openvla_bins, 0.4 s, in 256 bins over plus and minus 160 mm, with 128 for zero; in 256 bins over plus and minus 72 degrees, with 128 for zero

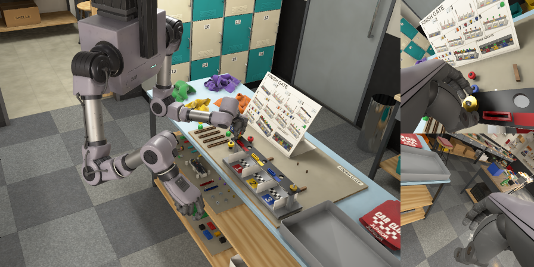R -38 239 1201, -5 82 57, 87 32 -39, 43, tips 15 18 124, 23 76 125, 5 76 125, -11 40 65, -27 38 59. L 181 3 1835, -4 83 56, -51 46 -72, 32, tips 15 -23 124, 23 -70 125, 5 -70 125, -11 -40 66, -27 -38 59. Base. Camera 1203, 4 -82 -57

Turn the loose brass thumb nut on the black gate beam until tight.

128 128 128 128 128 128 112 128 128 128 128 128 128 128 128 128 128 128 128 128 128 128 128 129 129 128 128 128 79 128 127 128 128 130 128 128 130 128 128 128 128 128 128 128 128 128 128
